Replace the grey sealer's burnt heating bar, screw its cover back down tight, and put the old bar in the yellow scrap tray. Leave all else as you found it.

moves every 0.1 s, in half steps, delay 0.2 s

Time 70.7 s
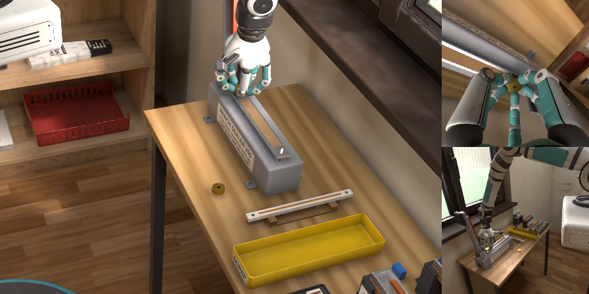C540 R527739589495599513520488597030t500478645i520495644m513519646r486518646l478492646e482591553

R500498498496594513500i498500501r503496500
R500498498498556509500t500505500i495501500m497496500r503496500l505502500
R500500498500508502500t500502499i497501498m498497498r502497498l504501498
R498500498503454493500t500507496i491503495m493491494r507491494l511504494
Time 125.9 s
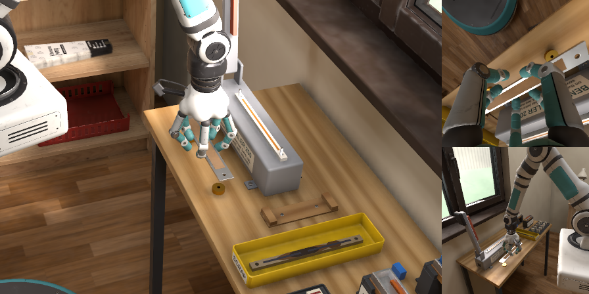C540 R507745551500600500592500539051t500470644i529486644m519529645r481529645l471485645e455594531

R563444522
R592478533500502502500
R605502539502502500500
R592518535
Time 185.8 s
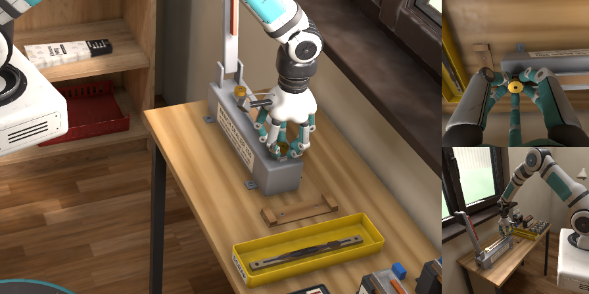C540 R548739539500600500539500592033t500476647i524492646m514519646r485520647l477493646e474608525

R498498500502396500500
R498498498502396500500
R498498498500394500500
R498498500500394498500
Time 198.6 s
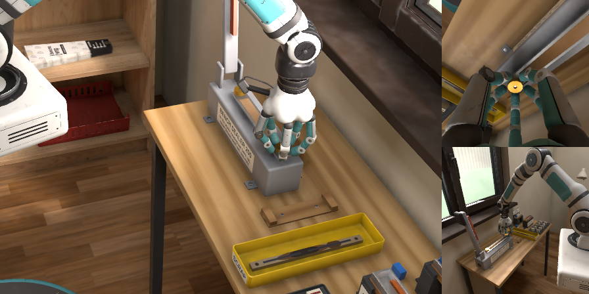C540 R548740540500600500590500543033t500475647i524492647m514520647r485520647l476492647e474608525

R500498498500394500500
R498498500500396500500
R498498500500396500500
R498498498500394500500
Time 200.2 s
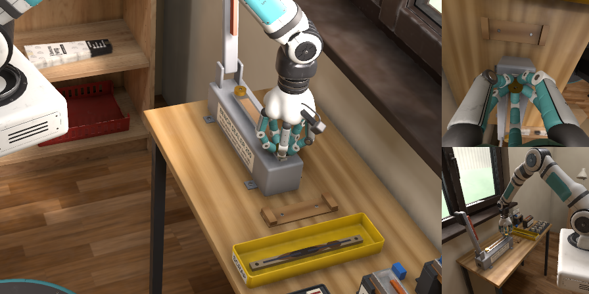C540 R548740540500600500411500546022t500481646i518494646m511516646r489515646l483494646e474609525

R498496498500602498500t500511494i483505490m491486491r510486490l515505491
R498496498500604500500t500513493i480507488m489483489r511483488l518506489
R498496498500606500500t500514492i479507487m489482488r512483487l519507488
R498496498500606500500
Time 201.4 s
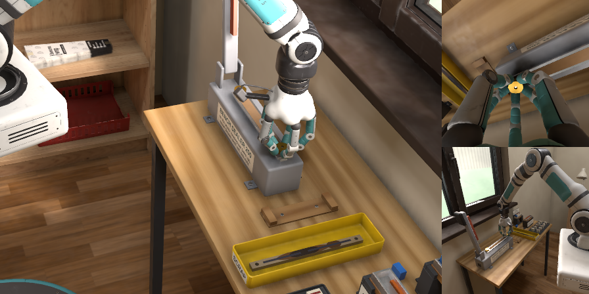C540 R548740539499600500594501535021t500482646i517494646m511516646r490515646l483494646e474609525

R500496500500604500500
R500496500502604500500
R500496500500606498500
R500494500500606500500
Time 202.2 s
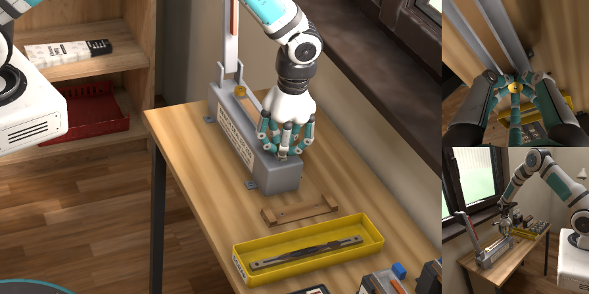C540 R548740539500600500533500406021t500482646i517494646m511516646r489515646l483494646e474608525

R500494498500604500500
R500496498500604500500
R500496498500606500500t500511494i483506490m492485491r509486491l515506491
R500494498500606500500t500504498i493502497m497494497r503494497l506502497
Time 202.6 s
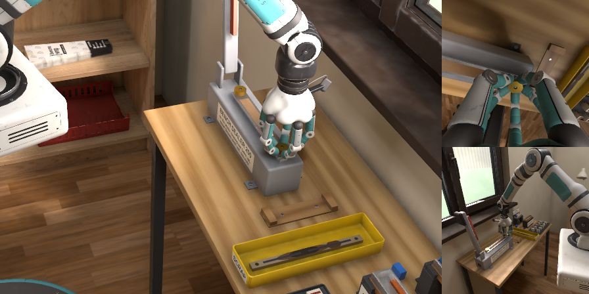C540 R548740540500600500456500410021t500482646i517494646m511516646r489514646l483494646e474609525

R500496498500602500500t500499500i501500500m500501500r500500499l499500500
R500496498500568498500r500500499
Rt500499500m501500500r500500499
R498498500500470500500i501500499m501500499r500500499l500500499
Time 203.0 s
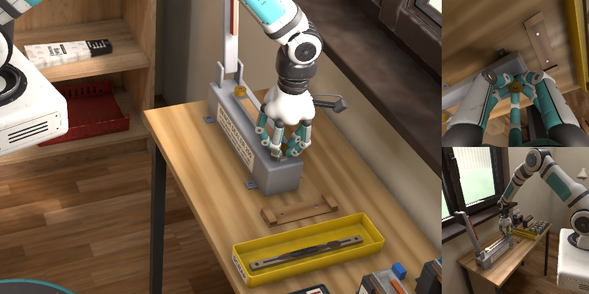C540 R548740539500600500409500459025t500480646i519494646m511518646r488516646l481494647e474608525

R498498500500422500500t500498499i503499499m502502499r499501499l499499499
R498498498500400500500i503499500l498499499
R498498498500396500500r499502500
R498498498500396500500r499501500
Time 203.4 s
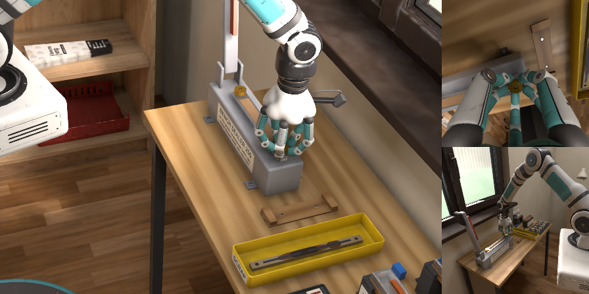C540 R548740539500600500437500423028t500478645i521493646m513519645r487517645l480492646e474608525

R498498498500394500500t500499501i501499501m500500501l498500501
R498498498500394500500i502499501m501500501r499501501
R500498500500396500500t500498501r499502501l498500501
R500498500500396500500
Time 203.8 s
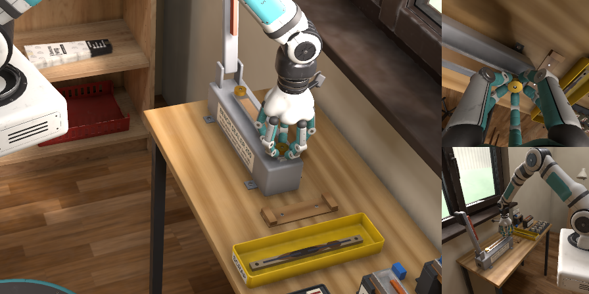C540 R548740539500600500511500401031t500477646i522493647m514520646r486518646l478492646e474608525

R498498500500396500500i501500500
R498498498500396500500m501501500
R498498498500394500500
R498498498500394500500
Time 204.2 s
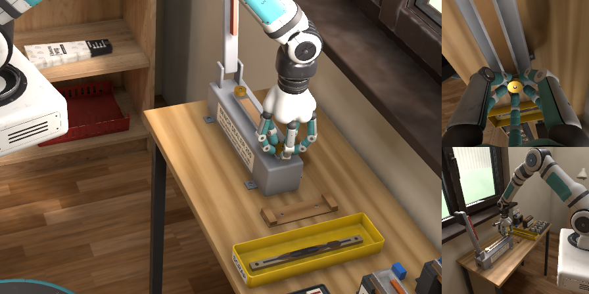C540 R548740539500600500579500438033t500475646i524492647m514520646r485520646l477492646e474608525

R498498500500396500500
R500498500500396500500
R500498498500396500500
R498498498500396500500
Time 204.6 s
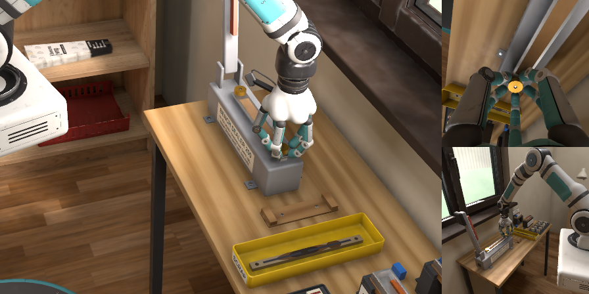C540 R548740540500600500599500513034t500475646i524492647m515520646r485520646l477492646e474608525

R498498498500394500500
R498498500500394500500
R498498500500396500500
R498498500500396500500
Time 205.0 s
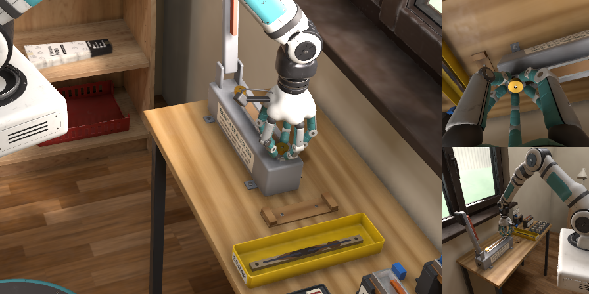C540 R548740539500600500560500580034t500475646i524492647m515520646r485520646l477492646e474608525

R498498498500396500500
R498498498500394500500
R500498498500394500500
R500498500500396500500i499500500
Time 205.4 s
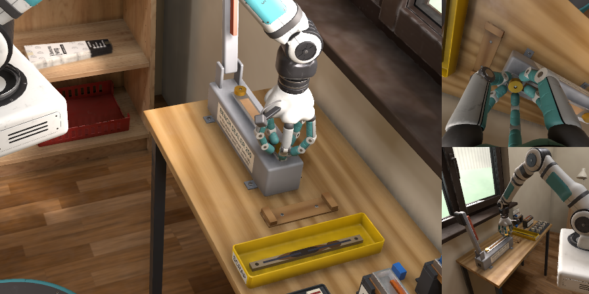C540 R548740539500600500485500599034t500475646i524492647m515520646r485520646l477492646e474608525

R498498500500396500500t500503500i496501500m498498500r502497500l503501500
R498498498500396500500t500505500i495502500m498497500r503497500l504502500
R498498498502418500500i495502500m498497500r503496500l504502500
R498498498502460500500t500505500i495502500m498496500r503496500l505502500
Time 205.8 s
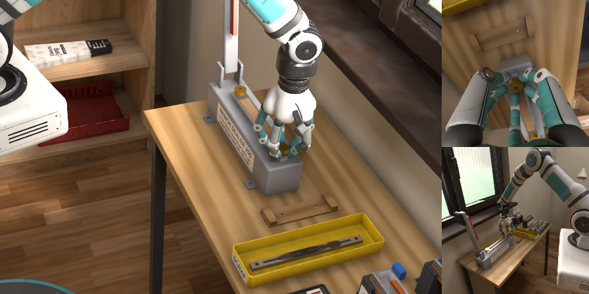C540 R548740539500600500419500558030t500478646i521493647m514519646r486518647l479493647e474608525

Rt500502500m497497500r503496500
Rt500499500i499500500m497496501r500500499l501500500
Rt500504498i493502497m497496498r504495497l506502497
R498500500500524500500t500511495i485505492m493489493r509488492l514504492
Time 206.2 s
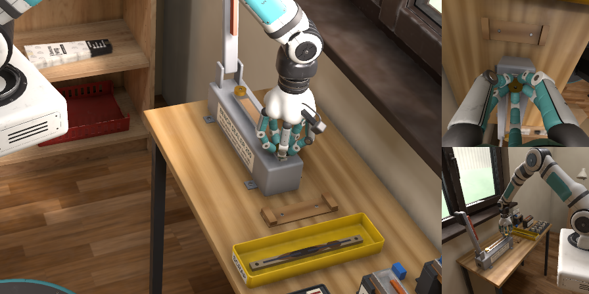C540 R548739539500600500410500543025t500480647i519494648m512517647r487517648l481494647e474608525

R500500500500566500500t500517491i478507486m488483487r514481487l521507487
R500498500500596500500i477508485m488483487r513481487l522507486
R498498500500604500500i478508485r512480487
R498498500500604500500r511480487l521505487
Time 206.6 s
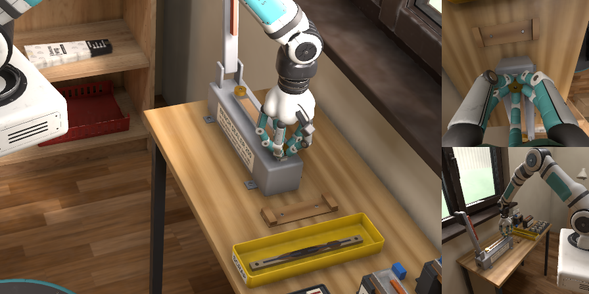C540 R548740539500600500436499577022t500482646i517493647m512515646r490516646l483495646e474608525

R500498500500606500500i479510486r510480487
R500496500500606500500m487485488
R500496500500604500500
R500498500500604500500
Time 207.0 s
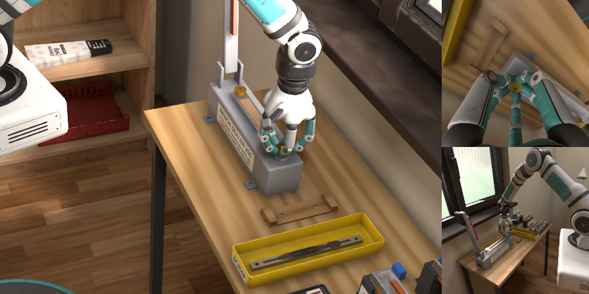C540 R548740539500600500510500599021t500482646i516493647m511515646r490516646l483495646e474608525

R500498500500606500500i479510486r509479487l522504487
R500496498500606500500
R500496498500604500500
R500498498500604500500
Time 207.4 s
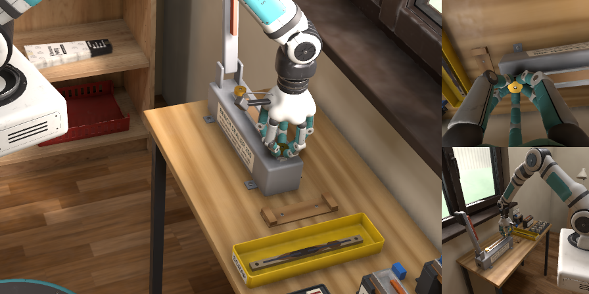C540 R548740539500600500578500562021t500481646i517494647m511515646r489516646l483494646e474608525

R500498498500606500500
R500496498500606500500m490483488l521507487
R500496498500606500500
R500498498500604500500
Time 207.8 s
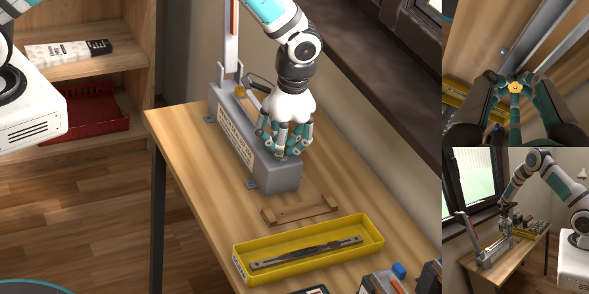C540 R548740540500600500599500488022t500481646i517495647m510516646r488515646l483493646e474608525

R500496498500604498500
R500496498500606498500
R500498498500606500500i479508486m491482488r511481487l521508487
R500496498500606500500
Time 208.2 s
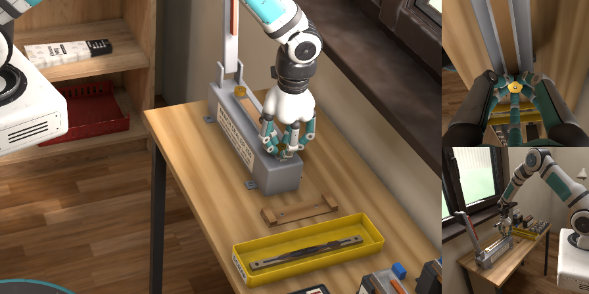C540 R548740540500600500561500421021t500481646i517495646m510515646r488515646l483494646e474608525

R498496498500600500500
R498498498500590498500i480511486m488485488r508479487l522505486
R500496498500586498500i480513486m486486488r507478487l523502486
R500496498500584500500i481515486m485488489r506477487l523500487
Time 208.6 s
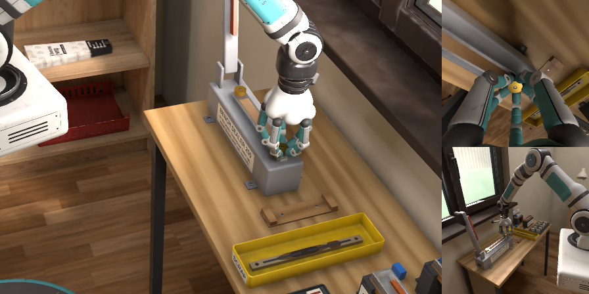C540 R548740539500600500491500400021t500482646i515490646m514512645r491517646l482498646e474609525

R500496498500582500500i482517486m484488488r508479487l523497487
R500496498500584498500i482518486m483489488r509481488l523496487
R500496498500584498500m482489488r510481488l524495487
R500496498500584500500
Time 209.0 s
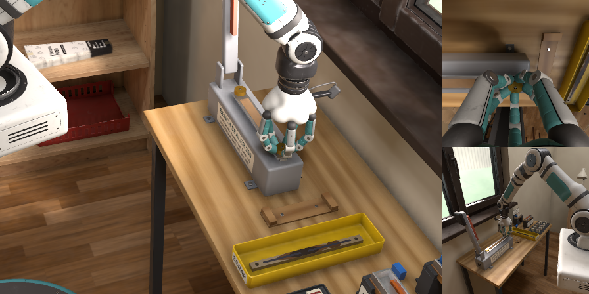C540 R548740540500600500434500425020t500482646i515490646m514512645r488514646l482499646e474608525

R500496498500566500500i483520486m481490488l524492487
R499496496500534500500i483522486m479491488l525490487
R497496496i484523485m478492488r507479487l525488487
hold
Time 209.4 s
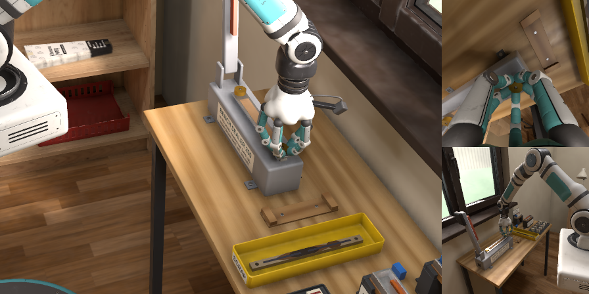C540 R548740540500600500408500460021t500483646i514489646m515511645r490515646l482500646e474609525

Ri484524485m476493487l525487486
Rt500507496i491512493m489495494r504489494l514495494
Rt500501500i499500500m500499500r501500500l500501500
Rt500499500i501500500m501500500r500501500l499500500
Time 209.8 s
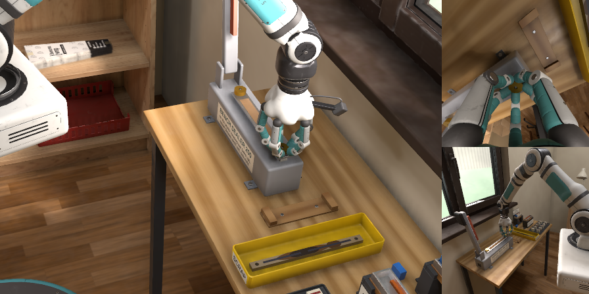C540 R548740540500600500408500460021t500482646i515489646m515512645r490515646l482499646e474608525

hold
Rt500500499i501501499m500501499r499500499l500498499
Rt500500499i501501499l500498499
Rt500496499i505500500m502504500r497504500l496497500
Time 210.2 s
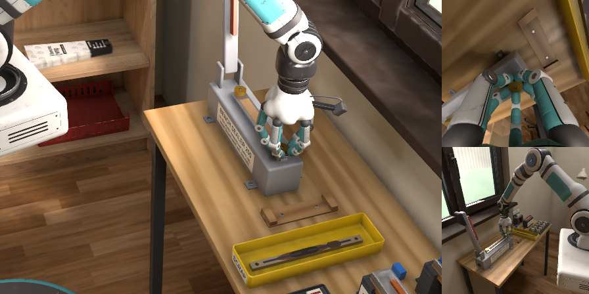C540 R548740539500600500408500461025t500480646i516487646m517512645r489517646l479500646e474608525

Rt500491500i512500500m503509501r494507500l492493500
Rt500490500i511502500m501509501l492492500
Rt500495500i507503500m500507501r497503500l496495500
Rt500499501m499504501l499498501
hold
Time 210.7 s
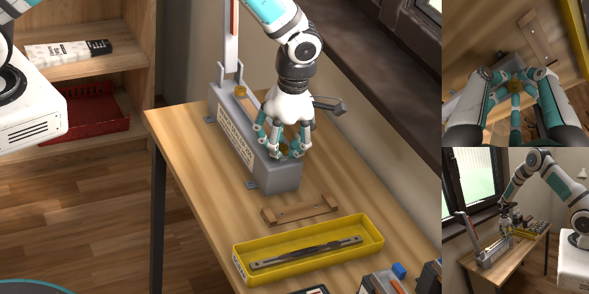C540 R548740539500600500408500461040t500471646i526489646m518520646r484523646l472493646e474608525

R500496500i500501501r500500501
R500490500
R498478498l500499500
R496464499
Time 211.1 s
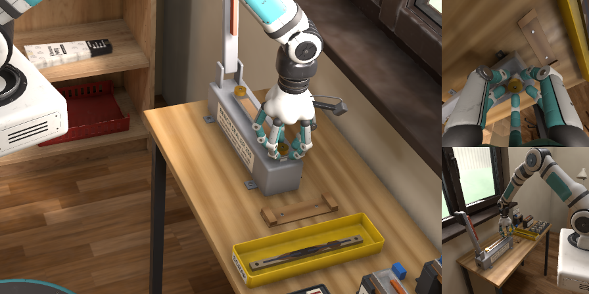C540 R548739539500600500408500461042t500471647i528491647m517523647r483524647l472492647e474608525

R496448499500490500500t500497500i503499500m501503500r498502500l497499500
R496430499500472500500t500494500i506498500m504506500r496505500l494498500
R484418493500458500500t500491500i509497500m505508500r494508500l491497500
R467416486500452500500t500489500i511497500m507509500r493509500l490496500
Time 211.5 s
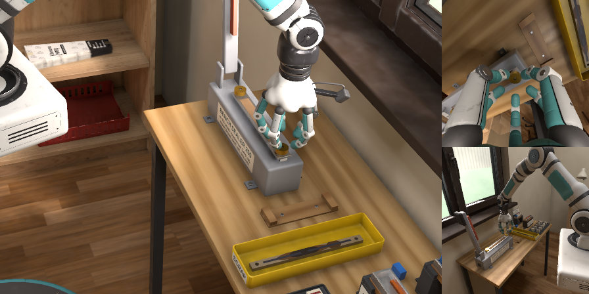C540 R548728539500600500412500452047t500468647i530490647m518525647r482525647l470490647e469603524

R443426476500448500500t500489500i511497500m507510500r493510500l489496500
R421444468500444500500t500489500i511496500m507510500r493510500l489496500
R407462461500444502500t500489500i511496500m507510500r493510500l489497500
R400472458500444502500t500489500i511496500m507509500r493509500l489497500
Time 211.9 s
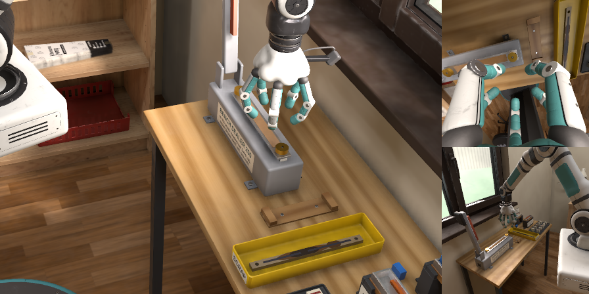C540 R536713534501600500437501422074t500455647i542486647m526536647r474536647l458486647e454591520

R407478461500448500500t500489500i512496500m507510500r493509500l489496500
R421482468498454500500t500489500i512496500m507510500r493510500l488496500
R443486476498466502500t500489500i512496500m507510500r493510500l488496500
R462492483500478502500t500489500i511497500m507509500r493510500l488496500
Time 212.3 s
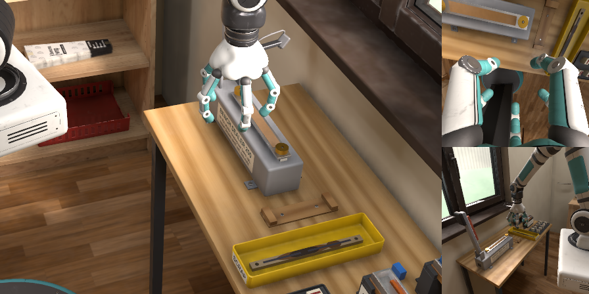C540 R517707526501600500472500404101t500441647i556482647m535548647r466547647l445482647e436583516

R478496490500488502500t500489499i511497499m507509499r493509499l489496499
Rt500489499i511497499m507509499r493509499l489497499
R498498498t500489500i511496500m507510500r493509500l489497500
Rt500489500i511496500m507510500r493510500l489497500
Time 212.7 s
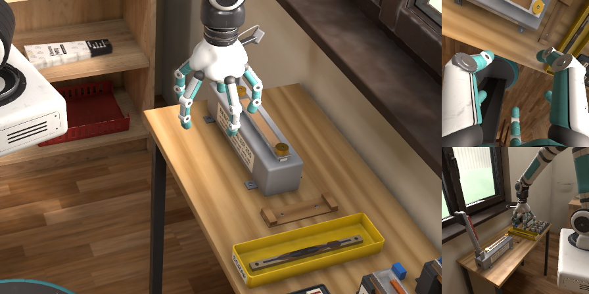C540 R511706524500600500483500401129t500427647i569478647m543559646r457559647l431477646e431582515

R500498500500500500500t500489500i511496500m507509500r493510500l489496500
Rt500490500i509497500m505508500r495508500l491497500
Rt500494500
Rm501502500
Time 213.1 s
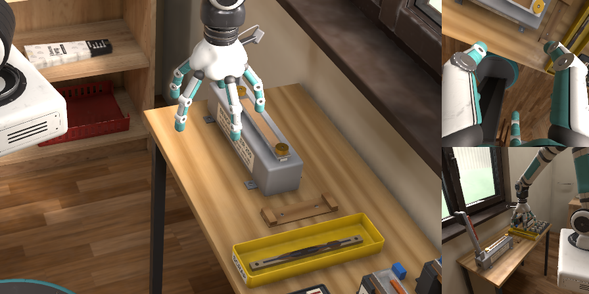C540 R511706524500600500483500401158t500412647i584473647m552571646r448571647l416473646e431582515

R500500500
hold
hold
hold
hold
